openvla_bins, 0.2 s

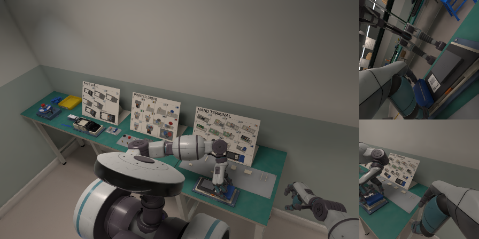R 505 376 1141, -22 59 78, 21 -75 63, 29, tips 22 24 153, 22 92 155, 8 55 93. L 265 393 1356, 53 77 35, 49 -62 61, 49, tips 22 -11 153, 21 -105 154, 9 -56 79. Base. Camera 1259, -13 -75 -64

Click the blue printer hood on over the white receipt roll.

128 128 128 128 128 128 62 128 128 128 128 128 128 128 128 128 129 131 130 128 128 128 71 128 128 128 128 128 128 128 128 128 128 128 128
